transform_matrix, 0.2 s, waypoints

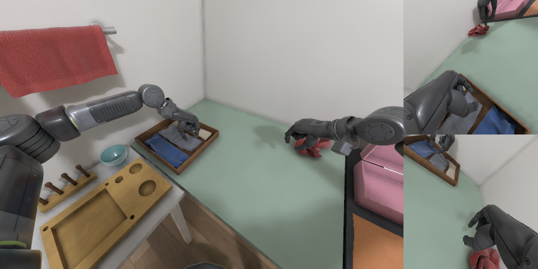R 578 -232 895, 20 3 -98, 70 69 17, 12, tips 15 28 124, 15 65 126, 6 44 74, -10 40 66, -22 39 60. L 563 157 887, -10 -7 -99, -62 79 1, 13, tips 15 -28 124, 15 -66 125, 7 -44 74, -10 -41 66, -21 -39 60. Base. Head 12 32. Camera 170 18 1263, 73 17 -66, 20 -98 -4
right matrix: -0.682 0.703 0.203 0.578 0.722 0.691 0.032 -0.232 -0.117 0.169 -0.979 0.895; gripper: 0.012; thumb: 0.015 0.028 0.124; index: 0.015 0.065 0.126; middle: 0.006 0.044 0.074; ring: -0.010 0.040 0.066; little: -0.022 0.039 0.060
left matrix: -0.778 -0.619 -0.103 0.563 -0.615 0.785 -0.069 0.157 0.124 0.010 -0.992 0.887; gripper: 0.013; thumb: 0.015 -0.028 0.124; index: 0.015 -0.066 0.125; middle: 0.007 -0.044 0.074; ring: -0.010 -0.041 0.066; little: -0.021 -0.039 0.060
base: 0.000 0.000 0.000
head: 0.202 0.550

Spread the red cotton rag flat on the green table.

right matrix: -0.661 0.723 0.201 0.586 0.743 0.669 0.036 -0.275 -0.109 0.173 -0.979 0.893; thumb: 0.015 0.027 0.125; index: 0.015 0.066 0.126; middle: 0.006 0.044 0.073; little: -0.021 0.039 0.060
left matrix: -0.691 -0.711 -0.131 0.565 -0.696 0.703 -0.144 0.134 0.194 -0.008 -0.981 0.895; index: 0.015 -0.067 0.125; little: -0.021 -0.039 0.059
